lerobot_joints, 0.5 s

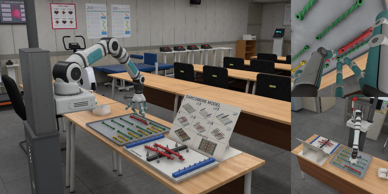R joints -27 64 70 0 46 22, 643 295 790, -1 0 -100, 100 8 -1, 25, tips 0 -20 146, 113 -37 129, 12 17 147, -12 17 147, -113 -37 129. Torso joints 712. Base. Camera -332 -1441 1404, 50 83 -24, 86 -51 -1
{"j1.pos": -26.8, "j2.pos": 64.3, "j3.pos": 69.8, "j4.pos": 0.0, "j5.pos": 46.2, "j6.pos": 22.2, "grip.pos": 16, "thumb_x.pos": 0.0, "thumb_y.pos": -20.3, "thumb_z.pos": 146.4, "index_x.pos": 113.2, "index_y.pos": -37.1, "index_z.pos": 128.7, "middle_x.pos": 12.2, "middle_y.pos": 16.5, "middle_z.pos": 146.6, "ring_x.pos": -12.2, "ring_y.pos": 16.6, "ring_z.pos": 146.6, "little_x.pos": -112.8, "little_y.pos": -36.7, "little_z.pos": 128.8, "t1.pos": 712.0, "forward.pos": 0.0, "left.pos": 0.0, "turn_left.pos": 0.0}

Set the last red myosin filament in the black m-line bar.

{"j1.pos": -27.7, "j2.pos": 68.0, "j3.pos": 66.0, "j4.pos": -0.3, "j5.pos": 45.7, "j6.pos": 23.2, "grip.pos": 16, "thumb_x.pos": 0.0, "thumb_y.pos": -20.0, "thumb_z.pos": 146.9, "index_x.pos": 113.9, "index_y.pos": -36.8, "index_z.pos": 128.0, "middle_x.pos": 12.4, "middle_y.pos": 16.1, "middle_z.pos": 146.7, "ring_x.pos": -12.3, "ring_y.pos": 16.9, "ring_z.pos": 146.8, "little_x.pos": -113.5, "little_y.pos": -36.4, "little_z.pos": 129.0, "t1.pos": 712.0, "forward.pos": 0.0, "left.pos": -0.1, "turn_left.pos": 0.0}
